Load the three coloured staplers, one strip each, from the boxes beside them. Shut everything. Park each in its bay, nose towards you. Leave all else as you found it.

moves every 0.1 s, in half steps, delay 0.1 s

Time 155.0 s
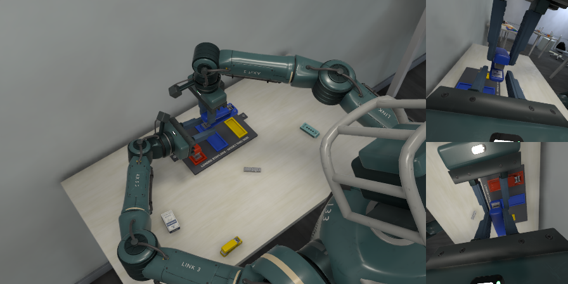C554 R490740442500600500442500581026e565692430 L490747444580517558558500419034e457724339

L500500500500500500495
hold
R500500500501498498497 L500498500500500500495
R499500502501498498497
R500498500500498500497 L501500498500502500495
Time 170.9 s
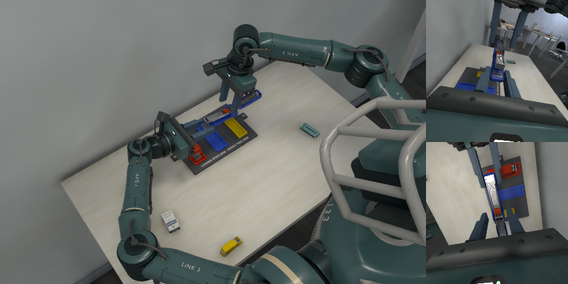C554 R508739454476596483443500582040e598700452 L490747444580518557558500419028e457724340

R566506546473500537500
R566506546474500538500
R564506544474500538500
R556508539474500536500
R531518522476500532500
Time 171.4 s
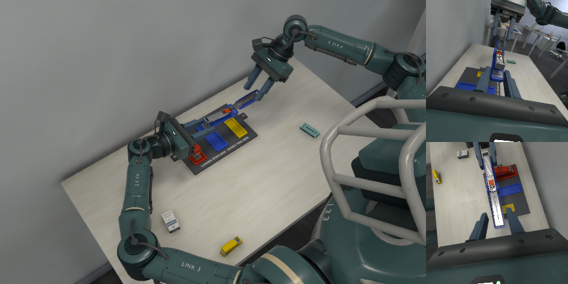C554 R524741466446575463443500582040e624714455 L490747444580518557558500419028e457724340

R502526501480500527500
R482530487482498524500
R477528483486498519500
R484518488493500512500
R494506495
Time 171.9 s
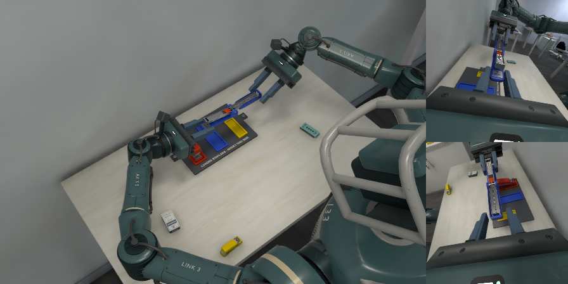C554 R524747465432554451442500582040e626724454 L490747444580518557558500419028e457724340

hold
hold
R500500500498500499497
R500500500498500499496
R500500500500500500500
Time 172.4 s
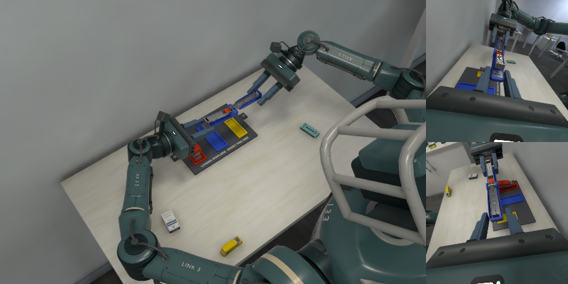C554 R523747465431554452443500582036e626724454 L490747444580518557558500419028e457724340

R500500500500500500497
hold
R500500500500500500497
hold
R501500498500500500497
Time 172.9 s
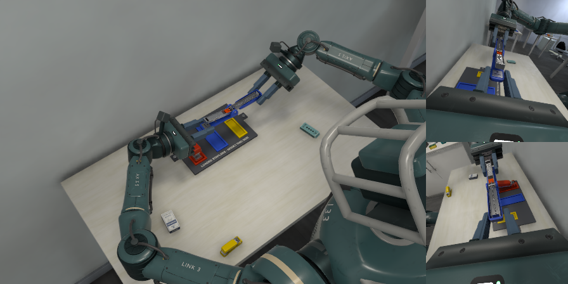C554 R523747465431554452443500582030e626724454 L490747444580518557558500419028e457724340

hold
R500500500500500500497
hold
hold
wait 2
R498482499505500494496
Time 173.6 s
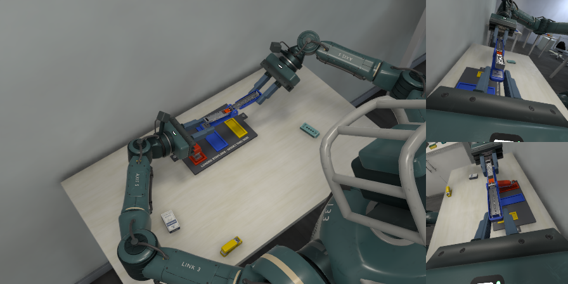C554 R523747465431554451443500582026e626724454 L490747444580518557558500419028e457724340

R498466499509500487509
R495460496509500487500
R495468496507500490500
R494472495506502492500
R492470494506502492509
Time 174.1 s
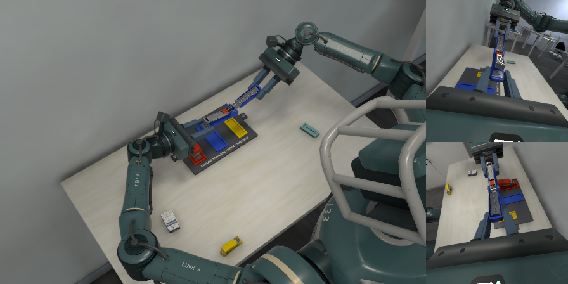C554 R523740464437564455442500582027e623717455 L490747444580517557558500419028e457725340

R489474495506502492500
R489476495507500490500
R488476493507500490500
R487476491509502491500
R485478489509502491500
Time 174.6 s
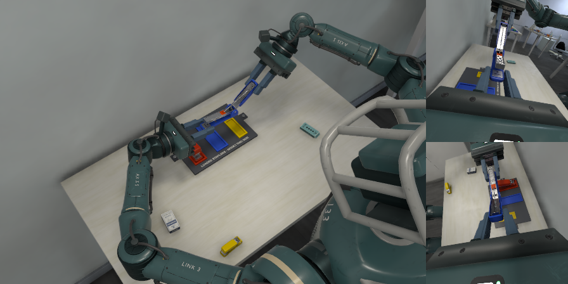C554 R520734462443572459442500582027e618711456 L490747444580517557558500419028e457724340

R484478488507502490500e476468499
R481478489507502490500
R479480487509500491500
R478482486510500490500
R476482485508502489500
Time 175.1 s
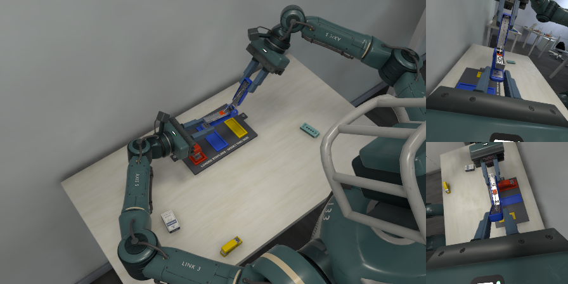C554 R515729459450579465442500582027e611703455 L490747444580517557558500419028e457724340

R477486483507502490500
R477488483509500491500
R476490485509500491500
R476492485507502490500
R476496485507502490500
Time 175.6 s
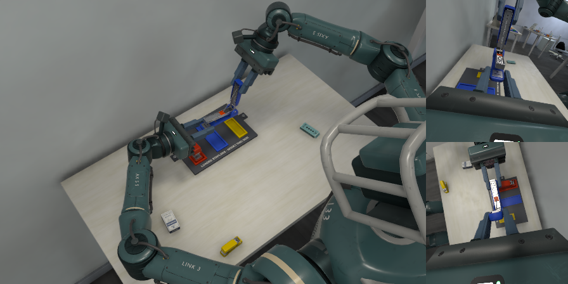C554 R509726455459586471443500582027e602698453 L490747444580517557558500419028e457724340

R479498485508500493500
R479500485508500493500
R476500485507500490500
R475502484507500490500
R476506485509500491500
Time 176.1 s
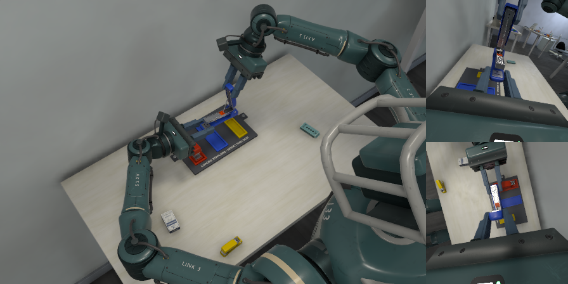C554 R504726451467591476443500582027e592694449 L490747444580517557558500419028e457724340

R477508483509502491500
R476510482507502490500
R476512485507500490500
R478516486508500489500
R479518485510500490500
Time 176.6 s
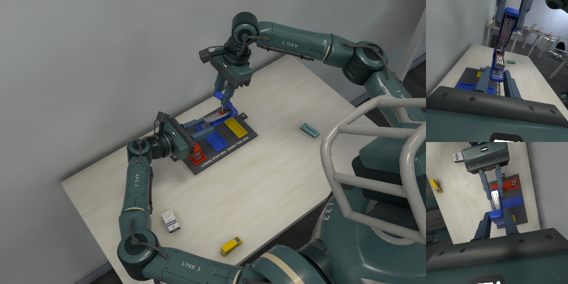C554 R498729447476596483443500582027e583692445 L490747444580517557558500419028e457724340

R479518485509500491500
R481520489507500490500
R483522490507500490500
R484524488507500490500
R485524489507500490500
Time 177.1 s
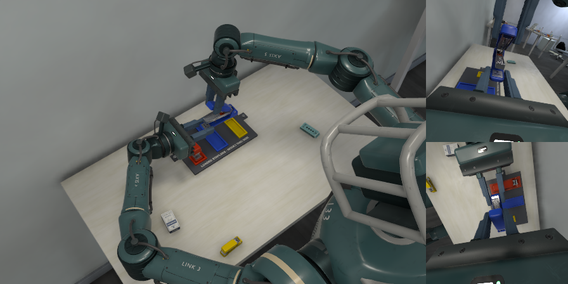C554 R493734444486599490443500582027e574692439 L490747444580517557558500419028e457724339

R489524492507500490500
R490524493506500492500
R492520494505500494500
R494518495504500495500
R495512496504500498500
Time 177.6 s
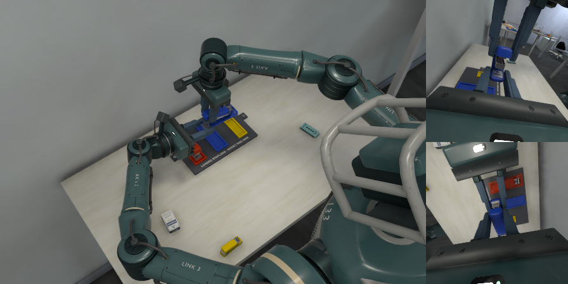C554 R491740442495600496443500582027e568693434 L490747444580517557558500419028e457724339

R497506498501500498500
R498502499
hold
hold
R498500499500500500507
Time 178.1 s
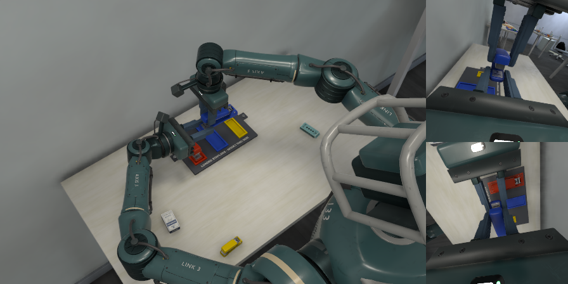C554 R490741442496600497443500582026e567694433 L490747444580517557558500419028e457724339

hold
hold
R500500500500502503507
hold
R500500500500500500500
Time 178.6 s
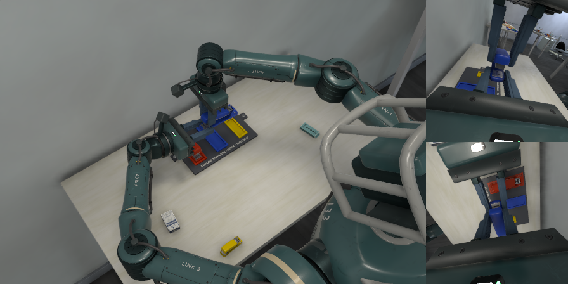C554 R490741442496600498443500582026e567694434 L490748444580518557558500419028e457724340

R498500499500500500500
hold
hold
L503498502500500500516
hold
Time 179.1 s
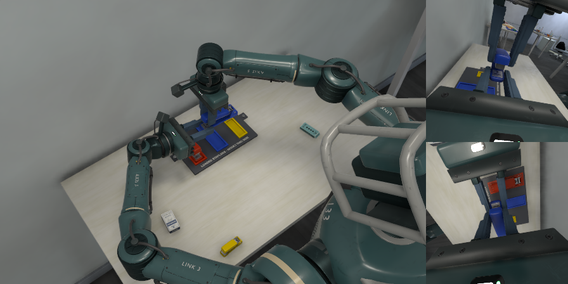C554 R490741442496600498443500582026e567694433 L490747444580517557558500419033e457724340

hold
L498500499
hold
hold
hold
L482496487
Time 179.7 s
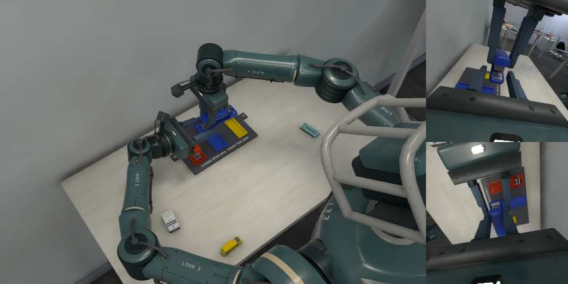C554 R490742442496600497443500582026e567694434 L490747444580517557558500419044e457724340

L463492473
L439488458
R500500500501496498500 L426484448
R502504504501480498500 L420482444e484482461
R505508506501462498500 L421482445
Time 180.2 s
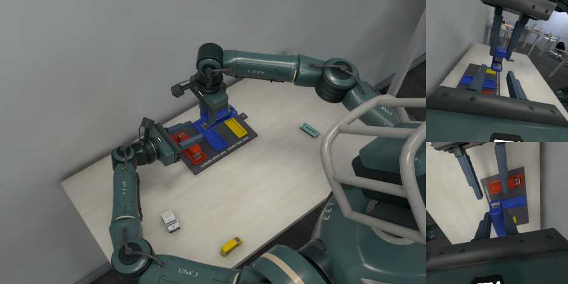C554 R490742442496600498441500581026e567694433 L477744435580517557558500419044e453722331

R507512510503446500500 L434486454
R508514513503438500500 L452490465
R508516513503434500500 L475494479
R508516513503436500500 L490498493
R507514510503444500500 L500500500
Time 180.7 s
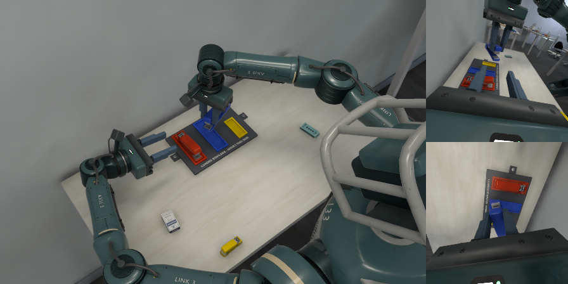C554 R492745445497600498409498541026e568697435 L464742425580517557558500419044e452720327

R506510509503452500500
R504510508503456500500
R506510509501454498500
R507512510501446498500
R507514510503440500500
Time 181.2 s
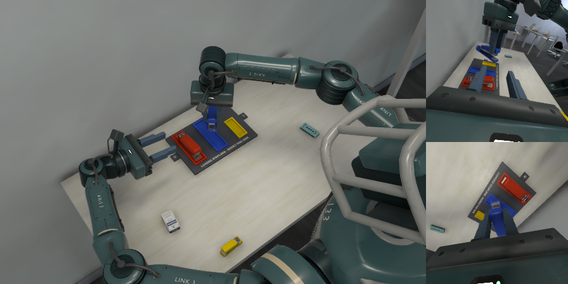C554 R493748447499600498400499498026e569698436 L464742426580517557558500419044e452720327

R506512509503446500500
R506510509501456498500
R504514508501460498500
R504522508503458500500
R504536508503464500500
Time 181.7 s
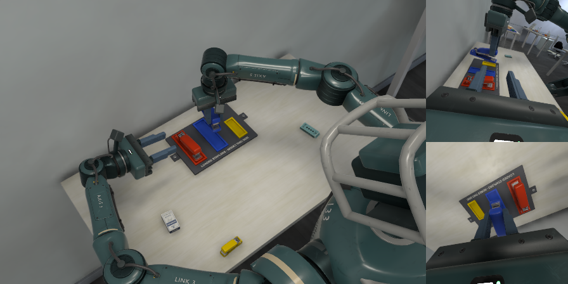C554 R495752449500600499411499455026e569701437 L464742426580517557558500419044e452720327

R504548505501472498500
R502550501
R500544500
R500530500
R500518500
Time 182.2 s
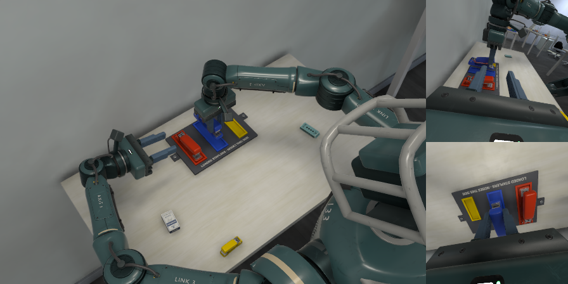C554 R495764450500600500419500441026e570707437 L464742426580517557558500419044e452720327

R500506500500498500500
hold
hold
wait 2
R504510495
R505520489
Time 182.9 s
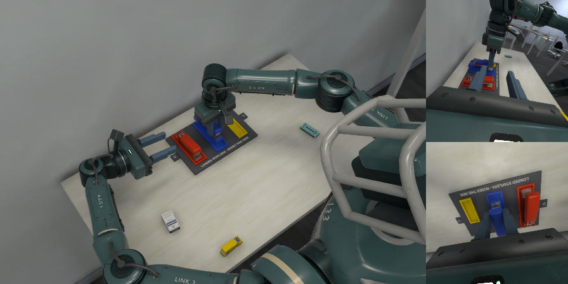C554 R495765450500600500420500440026e570707438 L464742426580517557558500419044e452720327

R506524492
R504520495
R501516498
R500514500
hold
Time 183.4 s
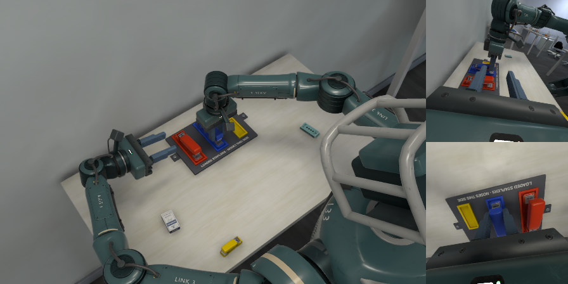C554 R496771448500600500420500440026e571710438 L464742426580517557558500419044e452720327

R500502500
R500500500
hold
R500500500500498500514
hold
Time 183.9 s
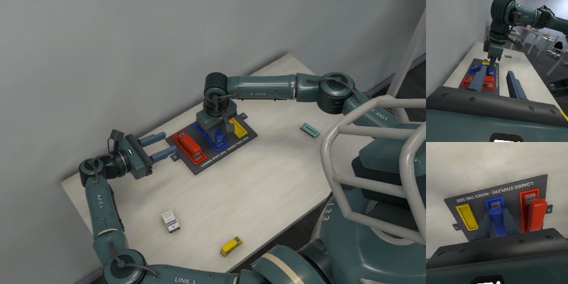C554 R496772449500600500420500440030e571710438 L464742426580517557558500419044e452720327

hold
hold
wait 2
R500476500
R504450501
R526438504
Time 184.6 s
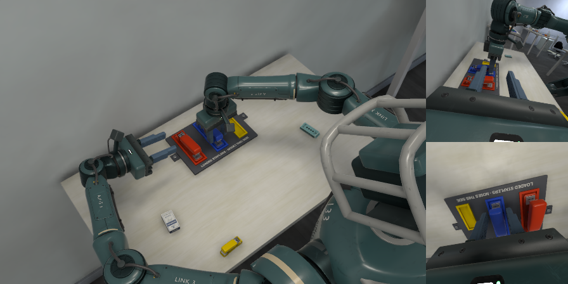C554 R496768449500600500420500439040e571708439 L464742426580517557558500419044e452720327

R556448509500496500492
R590470516500494500500
R613492518500492500500e616486558
R622504520500492500500e625488549
R625508519498492499500
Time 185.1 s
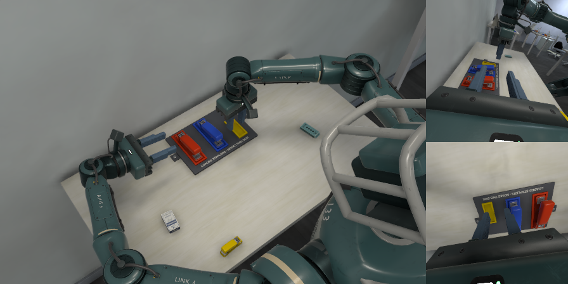C554 R517760452500600501423500436032e596702452 L464742426580517557558500419044e452720327

R625506519498492499500
R626508520498490499500
R626508521498490499500
R623510521498490499500
R617516519498492499500
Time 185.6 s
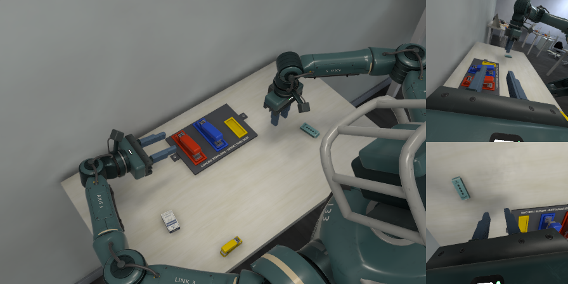C554 R549761457499600500429500430032e628703455 L464742426580517557558500419044e452720327

R603524516501494498500
R565534510501496498500
R526540504
R506534502
R502520501
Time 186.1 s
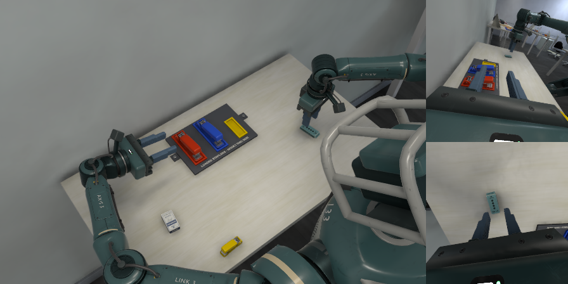C554 R567769460500600500432500427032e642707452 L464742426580517557558500419044e452720327

hold
R500504500
hold
hold
hold
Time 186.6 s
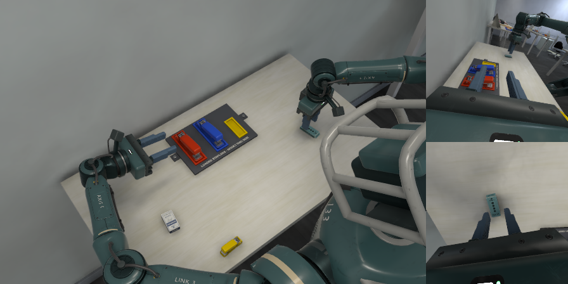C554 R567771460500600500432500427032e642708452 L464742426580517557558500419044e452720327

R502514504
R504530508
R506538509
R504534508e496502502
R502530504e494502501
R499524502e500506500
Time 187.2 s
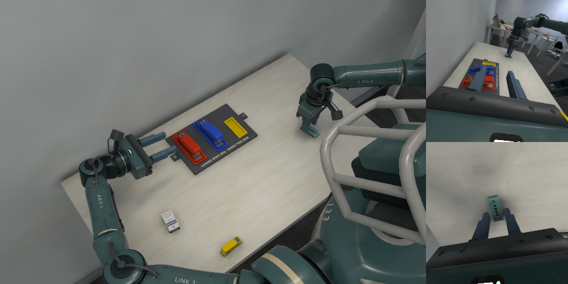C554 R568778462500600500431500427032e641709452 L464742426580517557558500419044e452720327

R500516500
hold
hold
R500500500500500500491
hold
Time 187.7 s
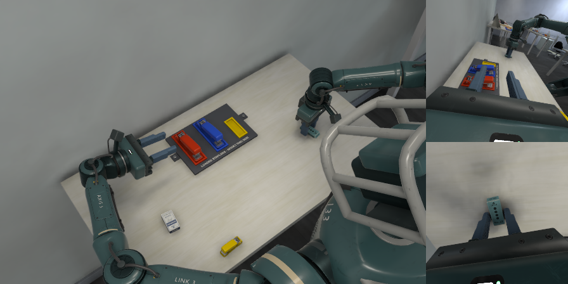C554 R568781462500600500431500427031e641710452 L464742426580517557558500419044e452720327

hold
hold
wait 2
R498474499 L511502495483496485460
R498450496497506500500 L521502491467494471460
R490444490492520507500 L532504486451490459460
